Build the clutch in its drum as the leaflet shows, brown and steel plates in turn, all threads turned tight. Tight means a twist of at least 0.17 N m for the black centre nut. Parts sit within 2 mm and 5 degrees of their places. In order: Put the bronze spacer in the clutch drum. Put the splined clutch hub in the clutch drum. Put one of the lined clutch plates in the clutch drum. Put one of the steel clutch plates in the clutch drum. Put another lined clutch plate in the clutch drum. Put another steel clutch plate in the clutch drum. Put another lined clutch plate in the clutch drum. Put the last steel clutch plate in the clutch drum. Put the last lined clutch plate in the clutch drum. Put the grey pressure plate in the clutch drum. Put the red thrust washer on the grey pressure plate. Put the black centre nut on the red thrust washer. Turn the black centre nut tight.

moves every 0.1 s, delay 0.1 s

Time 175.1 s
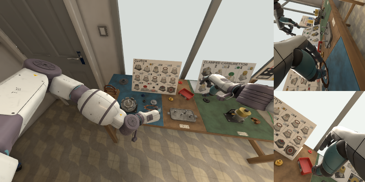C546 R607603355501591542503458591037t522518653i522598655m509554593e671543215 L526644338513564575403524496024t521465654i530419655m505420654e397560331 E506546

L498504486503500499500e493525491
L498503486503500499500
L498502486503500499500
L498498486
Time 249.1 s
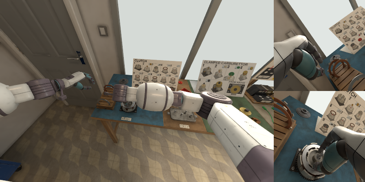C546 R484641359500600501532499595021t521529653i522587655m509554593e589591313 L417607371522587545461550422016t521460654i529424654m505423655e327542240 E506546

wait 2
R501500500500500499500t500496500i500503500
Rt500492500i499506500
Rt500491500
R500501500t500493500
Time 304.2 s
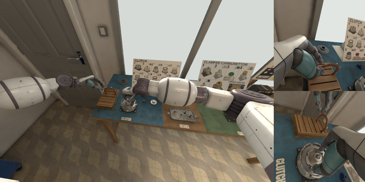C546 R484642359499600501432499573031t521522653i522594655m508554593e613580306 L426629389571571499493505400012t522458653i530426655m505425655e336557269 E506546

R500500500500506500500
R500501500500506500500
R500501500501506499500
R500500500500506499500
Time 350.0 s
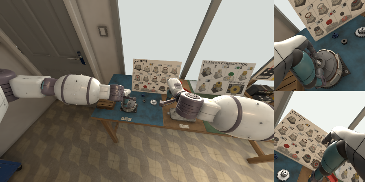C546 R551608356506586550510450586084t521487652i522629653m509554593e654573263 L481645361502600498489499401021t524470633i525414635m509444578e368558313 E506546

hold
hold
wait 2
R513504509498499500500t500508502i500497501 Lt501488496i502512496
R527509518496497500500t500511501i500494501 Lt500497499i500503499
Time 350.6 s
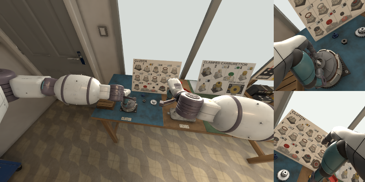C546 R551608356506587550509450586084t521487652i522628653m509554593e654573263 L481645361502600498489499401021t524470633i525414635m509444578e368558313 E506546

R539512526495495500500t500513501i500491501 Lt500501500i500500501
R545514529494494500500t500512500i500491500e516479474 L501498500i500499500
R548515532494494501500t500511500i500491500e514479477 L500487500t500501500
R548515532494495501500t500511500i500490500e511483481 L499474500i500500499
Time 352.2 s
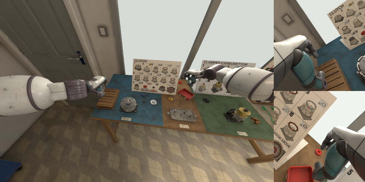C546 R613637413497599513484486598027t524525635i524591638m509554592e654558271 L439615368504594533490533406031t524478635i524406637m508445593e336547273 E506546

R507524551493499498500t501506498i501494498m500500496e454514555 L453486507511500499500
R506524549493499498500t500496499i500504498m500500504 L458488506510500499500
R505526542495499498500t500492500i499508499 L467490505508500499500
R503530533496500498500 L477493504506500499500
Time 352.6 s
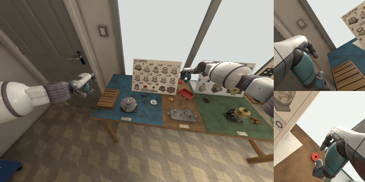C546 R616646433498600503481497598021t524529633i525588635m509554590e635564294 L420609372505589546490546412031t524478635i524406637m508445593e329545253 E506546

R502531521 L487497502
R500526512500500498500
R501516505
R501507501
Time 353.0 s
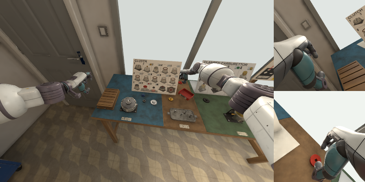C546 R617657441499600500480500598028t524524634i524592635m509554593e617572307 L415608372506587549490550414031t524478635i524406637m508445593e328544246 E506546

hold
hold
L500500500
hold
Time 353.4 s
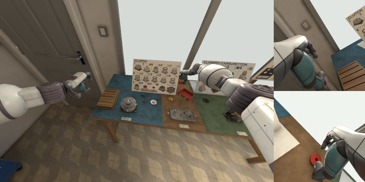C546 R617658441500600501481499598029t524524634i524592635m509554593e616573307 L415608372506587550490550414031t524478635i524406637m508445593e328544247 E506546

R500501500
R500502498
R500504497
R501505496
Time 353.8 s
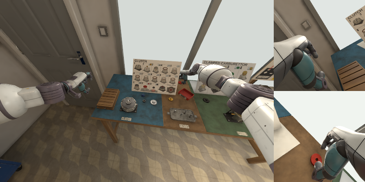C546 R617658441500600501481500598029t524524634i524592635m509554593e616573307 L415608372506587550490550414031t524478635i524406637m508445593e328544247 E506546

R502505496
R502505496
R501505497
R500505498
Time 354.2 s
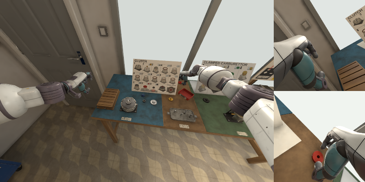C546 R618661439500600500481500598029t524524634i524592635m509554593e617574306 L415608372506587550490550414031t524478635i524406637m508445593e328544247 E506546

R500505500
R500506500
R500506500
R500506500
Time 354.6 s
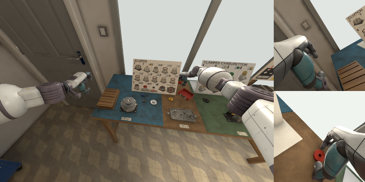C546 R618663439500600500481500598029t524524634i524592635m509554593e617576306 L415608372506587550490550414031t524478635i524406637m508445593e328544247 E506546

R500506500
R500500500i500501501
hold
hold
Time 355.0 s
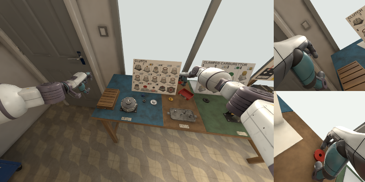C546 R618663439500600501481499598029t524524633i525592635m509554593e616576306 L415608372506587550490550414031t524478635i524406637m508445593e328544247 E506546

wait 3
Rt500501500i500499501
Rt500504500i500495500
hold
Rt500505500i501495500
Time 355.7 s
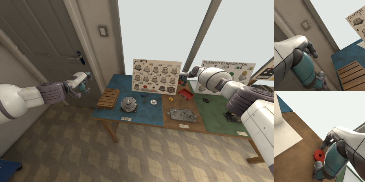C546 R618663439500600501481499598025t524526634i525589635m509554593e616576306 L415608372506587550490550414031t524478635i524406637m508445593e328544247 E506546

Rt500504500i501495500
hold
Rt500501499i500497499
Rt501508497i501491497m500500497
Rt502515494i503484493m500499496
Rt502517494i503483493
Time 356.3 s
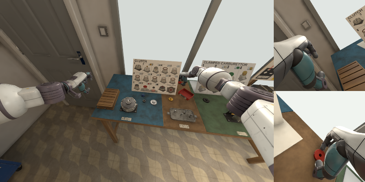C546 R618663439500600501481500598020t524530633i525585635m509555592e616576306 L415608372506587550490550414031t524478635i524406637m508445593e328544247 E506546

Rt502519493i503481492m500500496
Rm500500496
Rm500500496
Rm500500496
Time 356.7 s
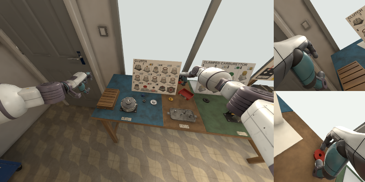C546 R618663439500600500481500598019t524530633i525585635m509554587e616576306 L415608372506587550490550414031t524478635i524406637m508445593e328544247 E506546

hold
R500499500m500500496
R500489499
R500476496m500501497
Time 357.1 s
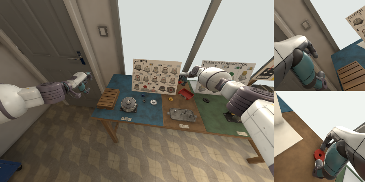C546 R618663439500600500481500598019t525530633i525585635m509554582e616576306 L415608372506587550490550414031t524478635i524406637m508445593e328544247 E506546

R499460490
R498455480
R496460467502500501500e549471464
R494471455503500502500e552475454
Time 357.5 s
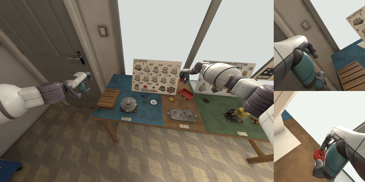C546 R617649435501600501481499598019t525530634i525585635m509555579e628568299 L415608372506587550490550414031t524478635i524406637m508445593e328544246 E506546

R493479447503500502500e550480449
R492482445503499502500e543485448
R491482445503499502500e537487449
R489481446503500502500e532489451
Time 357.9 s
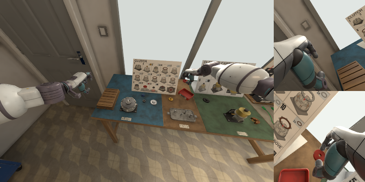C546 R615639415500600507481494598019t525530634i525585635m509555579e648559279 L415608372506587549490550414031t524478635i524406637m508445593e328544247 E506546

R483485447502500502500e526492455
R476486451502499502500e520493461
R468486457
R460492463
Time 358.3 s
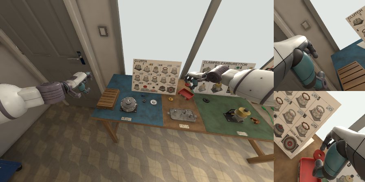C546 R608632394499599512481488597019t525530634i525585635m509555579e660555260 L415608373506587550490550414031t524478635i524406637m508445593e328544247 E506546

R452494472
R447496480
R444499485498500500500e492504518
R444500488497500500500e489504524
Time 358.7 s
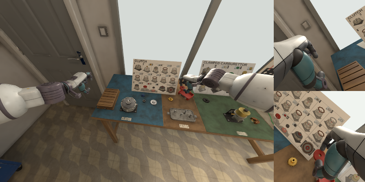C546 R590629382498599512481488597019t525530634i525585635m509555579e661556257 L415608373506587550490550414031t524478635i524406637m508445593e328544247 E506546

R444499490e486506527
R444500489498500499500e484508529
R444500489498500499500e482509530
R444500488498500500500e480509531
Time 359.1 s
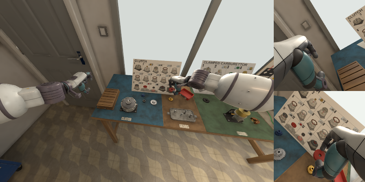C546 R567629377498600509481490598019t525530634i525585635m509555579e656559267 L415608372506587550490550414031t524478635i524406637m508445593e328544247 E506546

R444499489498499500500e478508532
R444500489498499500500e476509534
R444499489498500499500e473509535
R445499489498500499500e470509535
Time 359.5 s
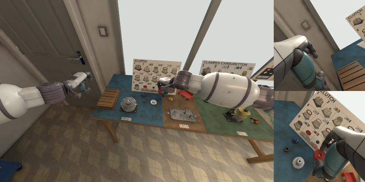C546 R544628372499600507481493598019t525530634i525585635m509555579e647562280 L415608372506587550490550414031t524478635i524406637m508445593e328544247 E506546

R445498489498500500500e467508535
R444500488498500500500e465509535
R444500488498500499500e462509534
R444499489e459508533
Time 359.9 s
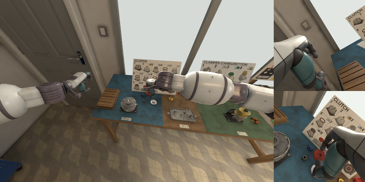C546 R521628367499600504481496598019t525530634i525585635m509555579e634566294 L415608372506587549490550414031t524478635i524406637m508445593e328544247 E506546

R444499489499500500500e457507532
R445501489498500500500e456508531
R447502489e455508528
R452505490499500499500e458509523
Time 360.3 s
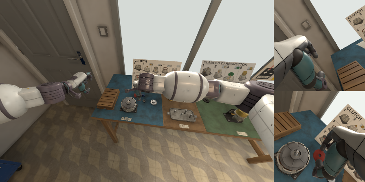C546 R498628362500600502481498598019t525530634i525585635m509555579e616569308 L415608372506587549490550414031t524478635i524406637m508445593e328544247 E506546

R469512493e472510512
R488517497e489511503
R500513500
hold
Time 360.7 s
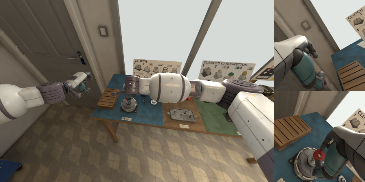C546 R484633360501600501481500598019t525530634i525585635m509555579e605573314 L416608372506587550490550414031t524478635i524406637m508445593e329544247 E506546

hold
hold
hold
hold
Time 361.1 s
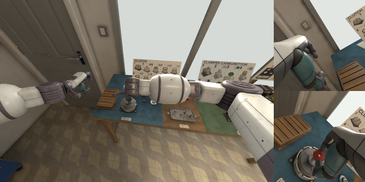C546 R484634360501600501481499598019t525530634i525585635m509555579e604574314 L415608372506587550490550414031t524478635i524406637m508445593e328544247 E506546

R501504500498500503500
R501508500496500506500
R501509501496500506500
R500506501498500504500
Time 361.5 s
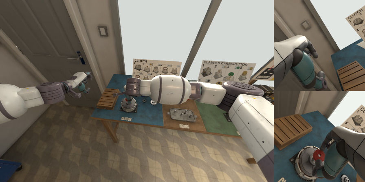C546 R484635359497600498481502598019t525530634i525584635m509555579e606576312 L415608372506587550490550414031t524478635i524406637m508445593e328544247 E506546

R500504500499500502500
R500501500
hold
hold
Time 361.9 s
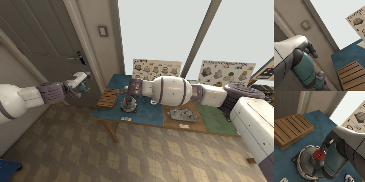C546 R484637359493600496481503598019t525530634i525584635m509555579e607578311 L415608372506587550490550414031t524478635i524406637m508445593e328544247 E506546

R500500500500500501500
R501501500499500502500
R501503501497500502500
R501504501498500502500
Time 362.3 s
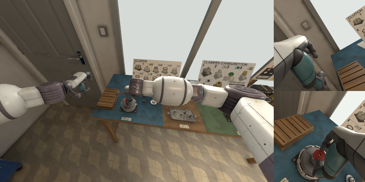C546 R484637359492599495481504598019t525530634i525584635m509555579e608578310 L415608372506587550490550414031t524478635i524406637m508445593e328544247 E506546

R500505501
R500505499
R500506500
R500506500
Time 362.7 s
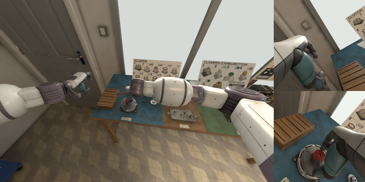C546 R484639360490599493481505598019t525530634i525584635m509555579e608579310 L415608372506587550490550414031t524478635i524406637m508445593e328544247 E506546

R500506500
R500506500
R500505500
R500505500
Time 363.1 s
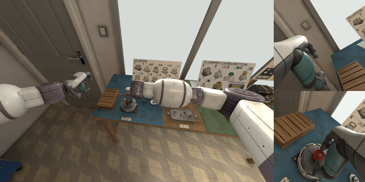C546 R484642360490599493481505598019t525530634i525584635m509555579e608581309 L415608372506587550490550414031t524478635i524406637m508445593e328544247 E506546

R500505500
R500505500
R500500500
hold
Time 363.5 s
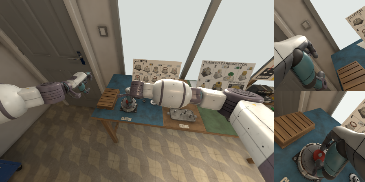C546 R484643360490599494481504598019t525530634i525584635m509555579e608581309 L415608372506587550490550414031t524478635i524406637m508445593e328544247 E506546

hold
L500499500
hold
Rt501515495i503486495m500501499
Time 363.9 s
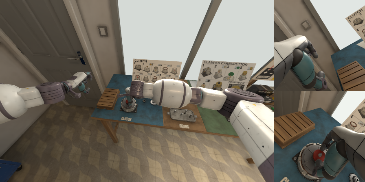C546 R484642360490599493481505598019t525530634i525584635m509555579e608581309 L415608372506587550490550414031t524478635i524406637m508445593e328544247 E506546

Rt500505498i501495498m500501500
Rt500499500i499500500m500499500
Ri499501500m500499501
Rt500498500i500501500
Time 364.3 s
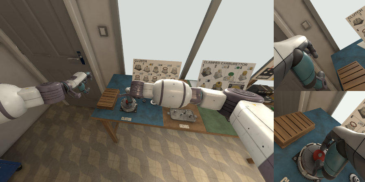C546 R484642360490599493481505598020t525530634i525585635m509555579e608581309 L415608372506587550490550414031t524478635i524406637m508445593e328544247 E506546

Ri500501500
Rt500496500i500503500
Rt500494501i499508500m500500504
Rm500500507
Rt499498500i499504500m500500507
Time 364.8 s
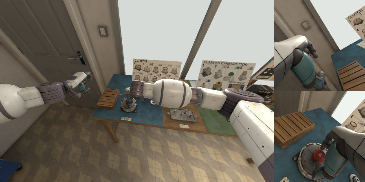C546 R484642360490599494481504598028t525524634i525591635m509555582e608581309 L415608372506587550490550414031t524478635i524406637m508445593e328544247 E506546

Rm500500507
Ri500500501m500500506
R500498500m500500505
R500486500
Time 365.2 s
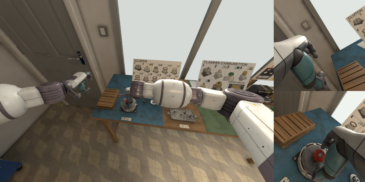C546 R484642360490599494481504598030t524523634i524593636m509554591e608581309 L415608372506587550490550414031t524478635i524406637m508445593e328544247 E506546

R501474501500499500500t500502499i500498499
R509474505501495499500t500505499i500495499e511481501
R519487510502490499500e520481495
R529503516502486498500i500496500
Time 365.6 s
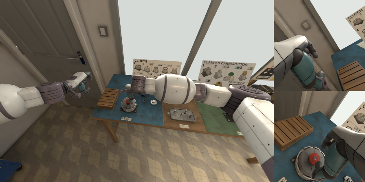C546 R487634361491599494476503597026t524526633i525590635m509554593e610577310 L415608372506587550490550414031t524478635i524406637m508445593e328544247 E506546

R535514518502483498500t500502500i500499500
R537520520502481498500t501503500i501496499m500500499
R538520520503481498500t500499500i500498500m500500501
R537520520503481498500t501500500i500499500e522489485
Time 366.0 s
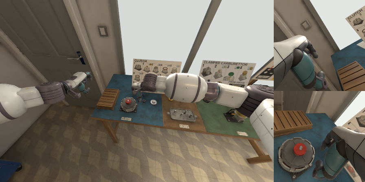C546 R500639368496600496453502588021t524529633i525586635m509555592e621572304 L415608372506587550490550414031t524478635i524406637m508445593e328544246 E506546

R536521519503481498500t500504499i500496499m500500499e519489488
R532526517503484499500t500501500i500501500m500500499e513494491
R526533513502487499500t500501500i500501500
R515529509m500500501
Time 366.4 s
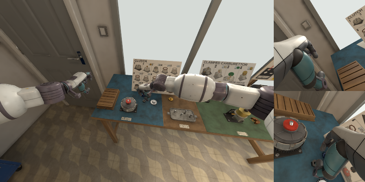C546 R514650375500600500433500574018t524531633i525585635m509555592e628569299 L415608372506587549490550414031t524478635i524406637m508445593e328544247 E506546

R506523503500497500500
R500513499
hold
hold
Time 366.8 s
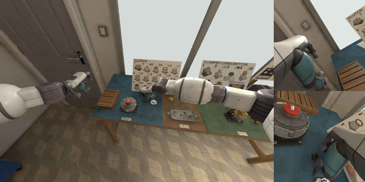C546 R517657377500600500429500570019t524531633i525586635m509554593e628572298 L415608372506587550490550414031t524478635i524406637m508445593e328544246 E506546

hold
R500501500
R500502499500501500500
R500504498
R499505497
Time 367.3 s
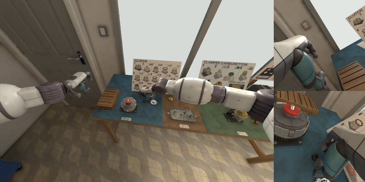C546 R517657377500600500430500571019t524531633i525586635m509555593e628572298 L415608372506587550490550414031t524478635i524406637m508445593e328544246 E506546

R499505497
R499505498
R500506499
R500506500500501500500
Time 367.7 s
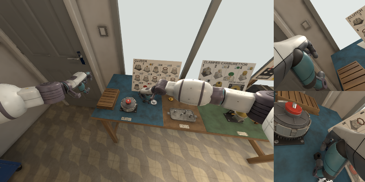C546 R517659376500600500430500571019t524531633i525586635m509555593e628574297 L415608372506587550490550414031t524478635i524406637m508445593e328544246 E506546

R500506500
R500505500
R500505500
R500505500
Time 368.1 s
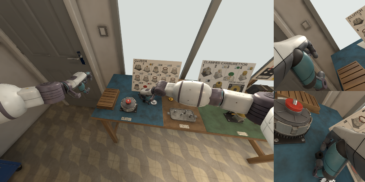C546 R517662376500600500430500572019t524531633i525586635m509555593e628575297 L415608372506587550490550414031t524478635i524406637m508445593e328544246 E506546

R500506500
R500506500
R500499500i500501501
hold
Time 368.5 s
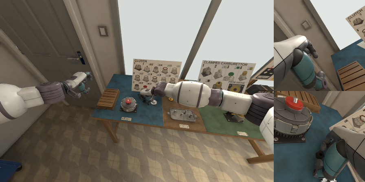C546 R517663376499600500430499572019t524531633i526585634m509555593e627576297 L415608372506587550490550414031t524478635i524406637m508445593e328544247 E506546

R500500500i500501502
Ri500500501
hold
hold
